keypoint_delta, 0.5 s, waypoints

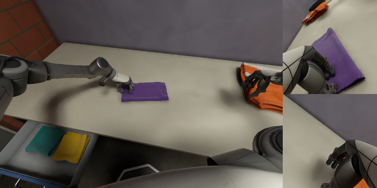R 510 434 359, 0 100 0, 21 0 98, 46, tips 14 20 134, 25 82 135, 6 82 135, -11 82 131. L -100 594 484, 3 100 1, -99 3 -12, 18, tips 16 -34 133, 25 -68 135, 6 -69 135, -11 -68 131. Base. Head -12 52. Camera 1436, 0 79 61, 100 0 0

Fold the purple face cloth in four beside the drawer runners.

R500500500500500505498500496t500501500i500500500m500500500r500500500 L427501503512499500486499500t500492499i499505499m500503499r500505500 B500500500 E501500
